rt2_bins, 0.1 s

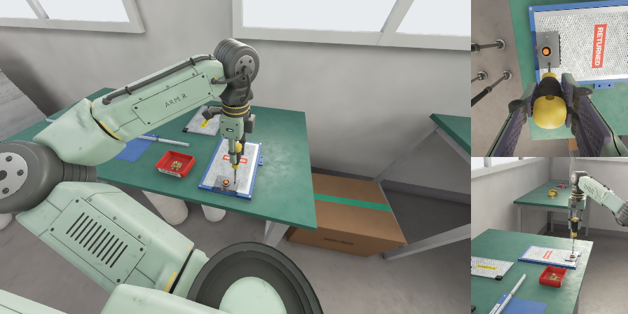R 557 95 189, 1 0 -100, 100 -8 1, 31. Base. Head 13 47. Camera 233 18 530, 67 16 -73, 23 -97 0

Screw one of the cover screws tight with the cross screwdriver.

0 128 128 128 128 128 85 209 128 128 128 128 128
